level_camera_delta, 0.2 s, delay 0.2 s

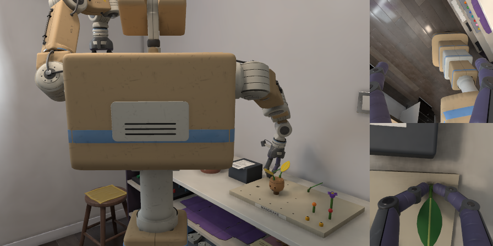R 394 525 1358, -14 97 18, 79 0 61, 4, tips 0 -11 146, 0 10 147. L -333 60 1271, 0 100 0, 100 0 0, 126, tips 0 75 146, 0 -74 147. Base. Camera 565, 0 20 98, 100 1 0

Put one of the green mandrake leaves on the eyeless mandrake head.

R497459485501468492496t500503499i500495498 L500500500500500500500 B500500500
